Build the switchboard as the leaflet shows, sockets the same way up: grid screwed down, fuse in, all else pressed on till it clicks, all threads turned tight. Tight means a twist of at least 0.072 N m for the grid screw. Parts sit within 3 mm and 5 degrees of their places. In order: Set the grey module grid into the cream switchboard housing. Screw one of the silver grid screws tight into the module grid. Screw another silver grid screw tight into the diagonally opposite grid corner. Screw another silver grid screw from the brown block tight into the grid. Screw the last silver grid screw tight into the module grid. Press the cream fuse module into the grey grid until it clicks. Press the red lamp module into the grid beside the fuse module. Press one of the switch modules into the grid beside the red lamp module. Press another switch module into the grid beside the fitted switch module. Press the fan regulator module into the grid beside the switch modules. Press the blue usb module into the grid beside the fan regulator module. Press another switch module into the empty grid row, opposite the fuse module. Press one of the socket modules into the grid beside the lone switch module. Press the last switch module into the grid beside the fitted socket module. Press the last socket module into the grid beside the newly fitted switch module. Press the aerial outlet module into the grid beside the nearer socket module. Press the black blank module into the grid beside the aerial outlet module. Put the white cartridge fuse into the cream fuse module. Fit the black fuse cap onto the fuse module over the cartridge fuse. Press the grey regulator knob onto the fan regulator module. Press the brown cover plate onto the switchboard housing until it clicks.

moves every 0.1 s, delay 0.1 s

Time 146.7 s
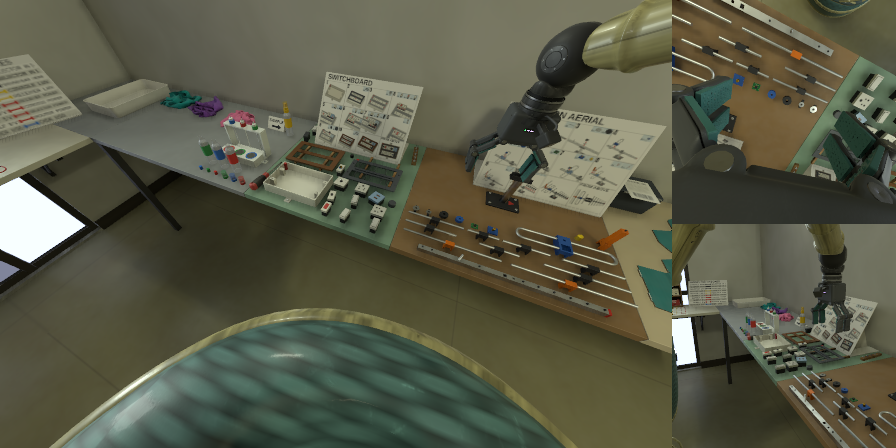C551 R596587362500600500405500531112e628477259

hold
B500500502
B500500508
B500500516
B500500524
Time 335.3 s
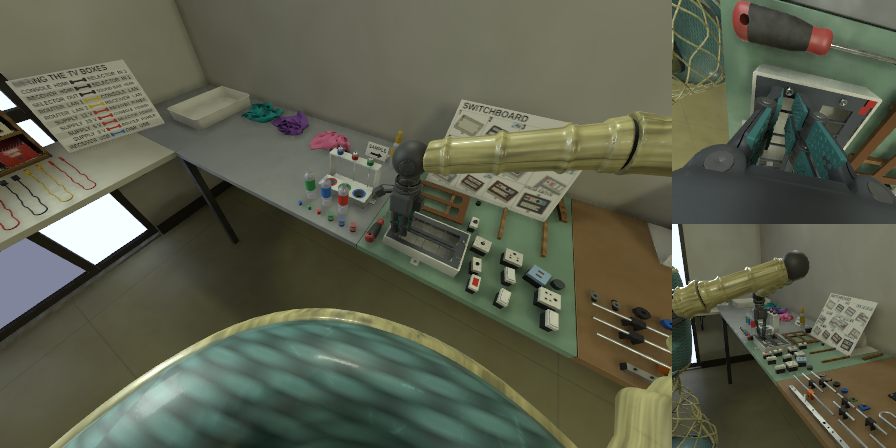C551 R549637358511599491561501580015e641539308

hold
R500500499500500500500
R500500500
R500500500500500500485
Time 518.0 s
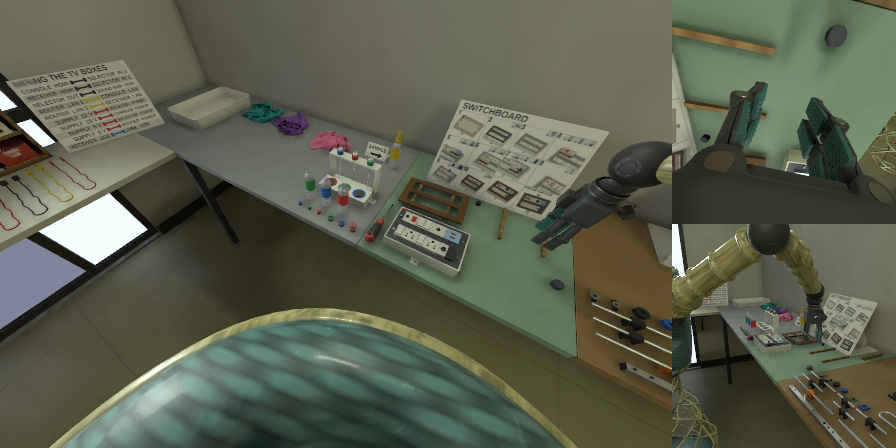C551 R650625343495600502436499423050e668517233

R559500513501503499500e506513502
R557501519501504499500
R553500528501504499500
R548500537501505499500
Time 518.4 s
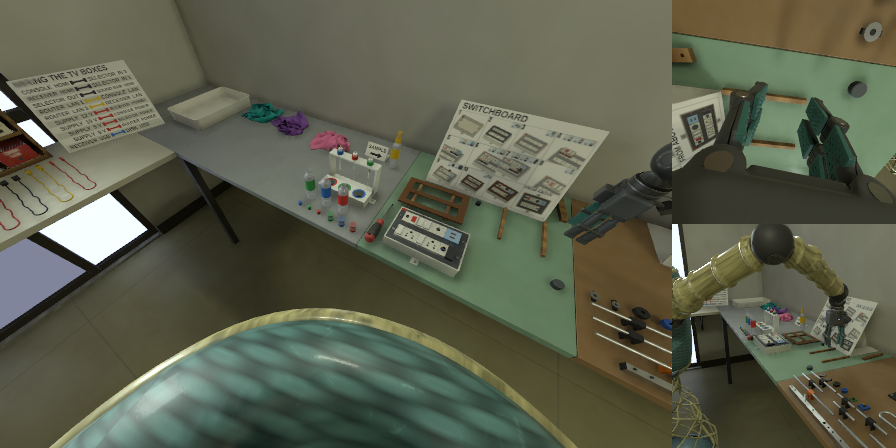C551 R676625349495600503432499427050e670522238

R542500544501505499500e495510545
R536500549501505499500e493513550
R533500552501505500500e490515554
R532500553501505500500e487518557
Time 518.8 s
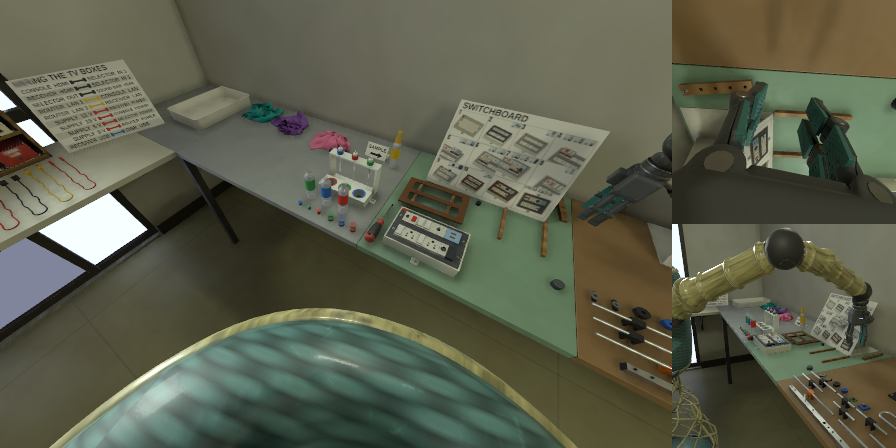C551 R693625368495600504427499432050e667527259

R532501553502505499500e485522557
R531503552502505499500e483529558
R527510547502504499500e483535555
R520522537501503499500
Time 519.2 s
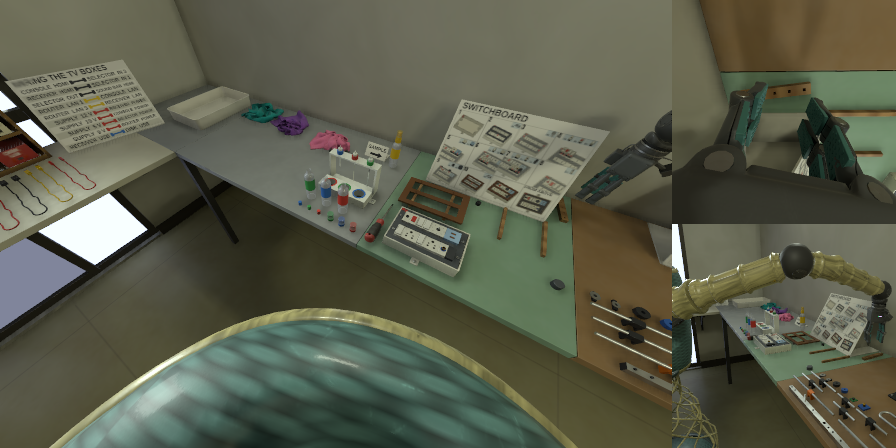C551 R708625389494600505422498437050e660540284

R513529524501503498500
R506529512
R501523505
R498516502
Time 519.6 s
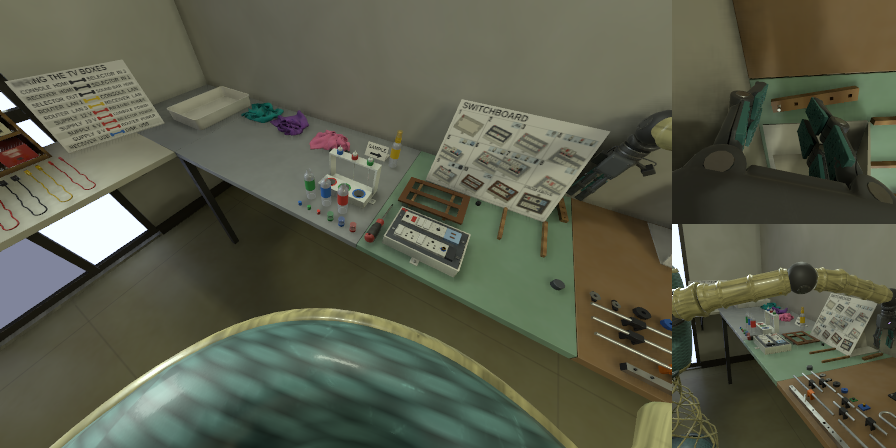C551 R713637398495600506421500439050e657551293

R498510501
hold
hold
hold
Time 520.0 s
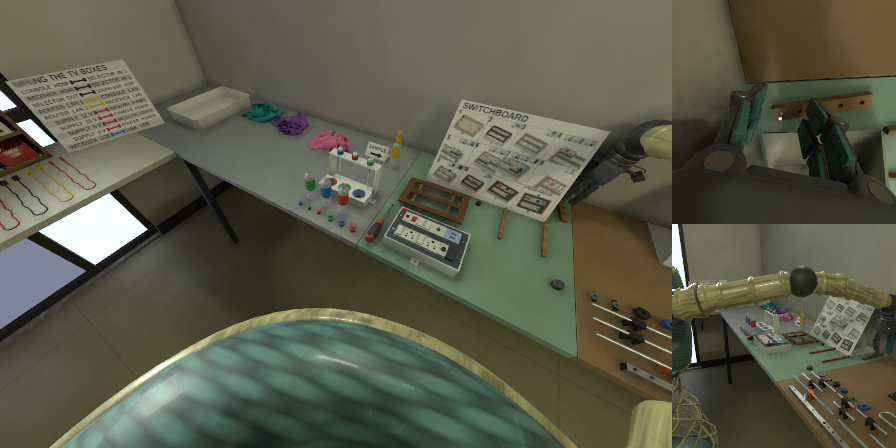C551 R713640398495600506421500439050e657552293

hold
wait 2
R498499501
hold
R499499500
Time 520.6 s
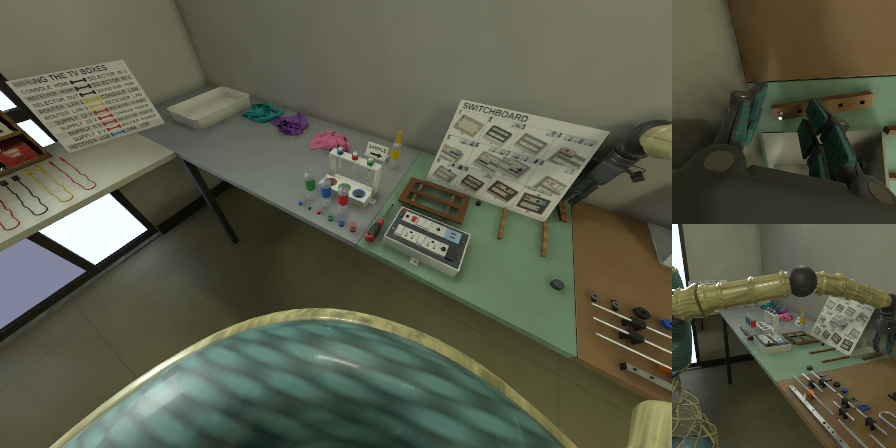C551 R712640398496600507421500439050e657552294

hold
R500500500500500500466
R499502500
R499505499
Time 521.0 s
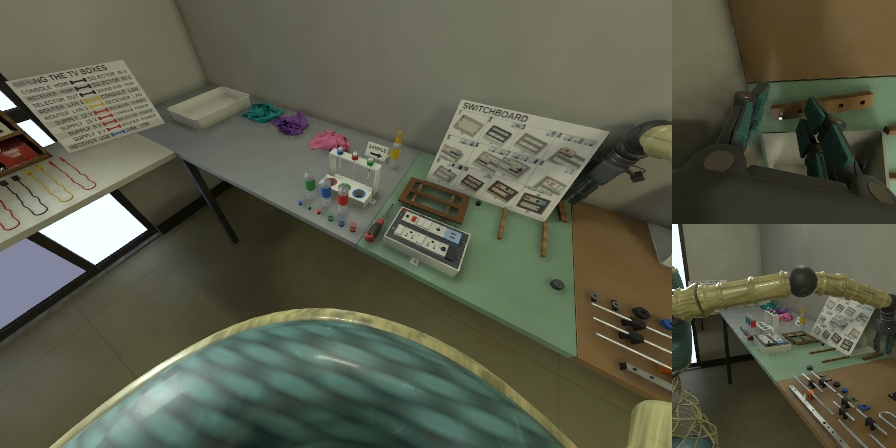C551 R713641398495600506421500439024e657552294

R500507499
R500507499
R499504500
hold
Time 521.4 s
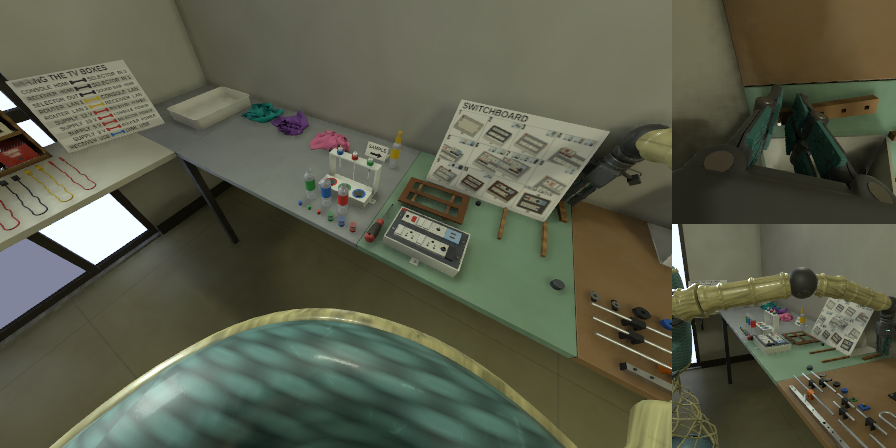C551 R713644398495600506421500439016e657553294

hold
hold
R500500500500500500484
hold
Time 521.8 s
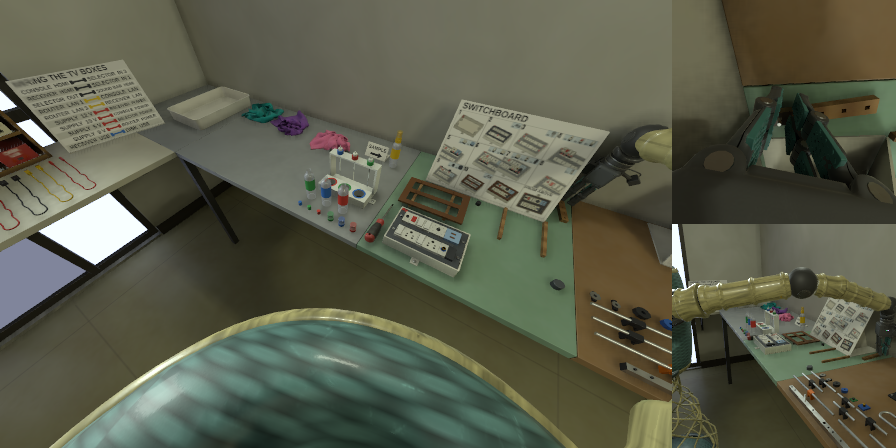C551 R713644398495600506421500439016e657554294

R499499500
hold
hold
hold
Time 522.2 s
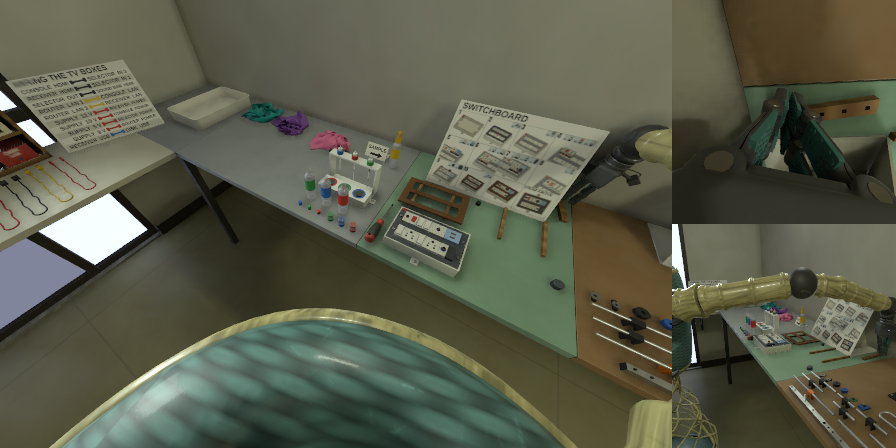C551 R713644398495600506421500439004e657554294

R499498500
R499493500
R499488499
R495487493500496500500
R490490486500491500500
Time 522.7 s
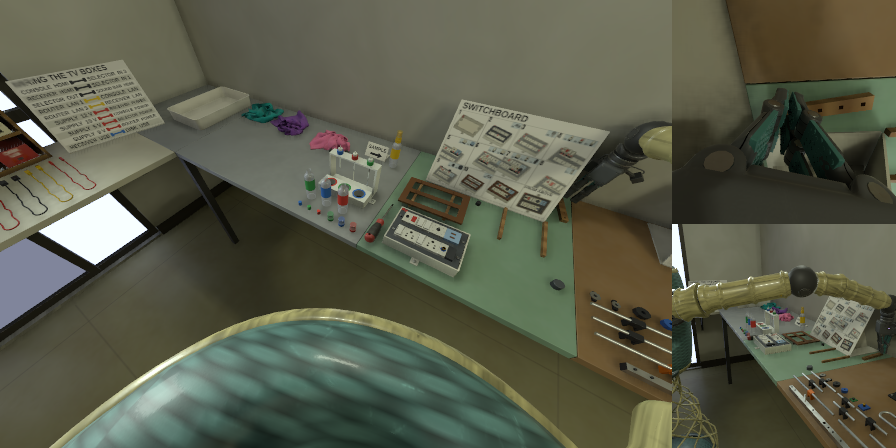C551 R712640397495600506422500437004e658550292

R484494474500483500500e517481466
R477498464500476500500
R471500455500470501500
R468500451500467501500
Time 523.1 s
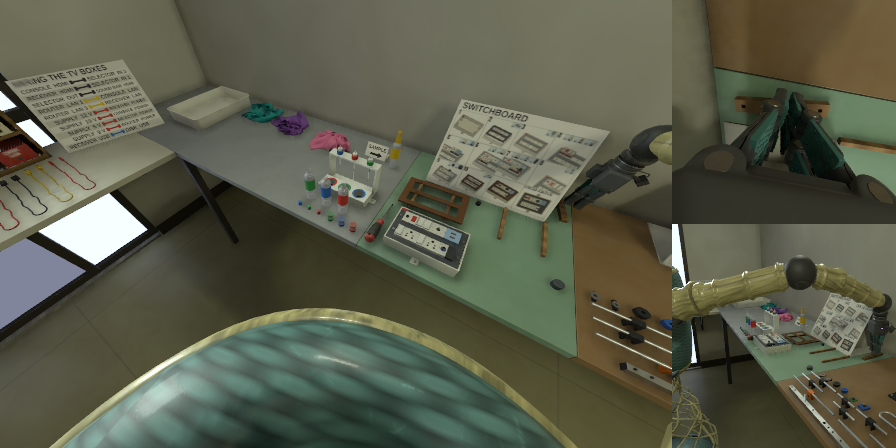C551 R703639383494600505447501415004e665541274

R466501448499465501500
R466501448499464501500e517493447
R464501450499465501500e516500449
R461500454499465501500e512500454
